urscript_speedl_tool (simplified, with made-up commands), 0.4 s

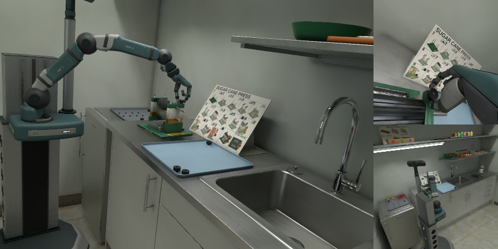R 9 275 1553, 1 100 0, 98 -1 19, 12, tips 5 27 124, 26 63 125, 7 45 70. Base. Camera 1371, 3 25 97, 99 -12 0

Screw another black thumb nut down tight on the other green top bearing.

speedl(in_tool([0.000, 0.000, 0.000, 0.00, 0.00, 0.00]), a=5)
rq_move(204)
set_thumb([0.017, -0.003, 0.000])
set_index([-0.017, 0.006, 0.000])
set_middle([0.000, 0.000, 0.000])
set_base([0.000, 0.000, 0.000])
